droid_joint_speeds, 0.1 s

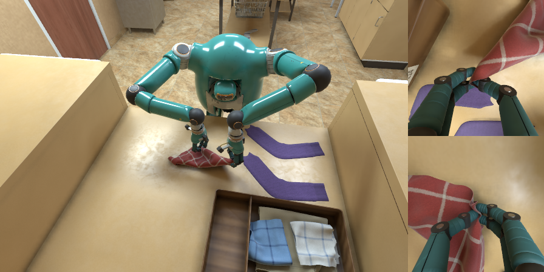R joints 88 47 -74 112 84 -85 -70, 399 -76 15, -3 1 -100, -90 44 3, 0, tips 0 -5 142, 12 8 145, -12 7 145. L joints 121 50 -107 104 -81 63 -68, 488 101 77, 14 4 -99, -78 -61 -13, 0, tips 0 0 142, 12 -6 146, -12 -2 145. Torso joints 458. Base. Camera 1010 120 878, -62 -17 -77, -22 98 -5

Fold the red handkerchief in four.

[0.15, 0.23, 0.10, 0.22, 0.05, -0.09, -0.12, 1.00, 0.000, 0.000, 0.000, 0.000, 0.000, 0.000, 0.000, 0.000, 0.000, 0.28, 0.04, -0.05, 0.15, 0.03, 0.01, -0.13, 1.00, 0.000, 0.000, 0.000, 0.000, 0.000, 0.000, 0.000, 0.000, 0.000, -0.003, 0.000, 0.000, 0.00]
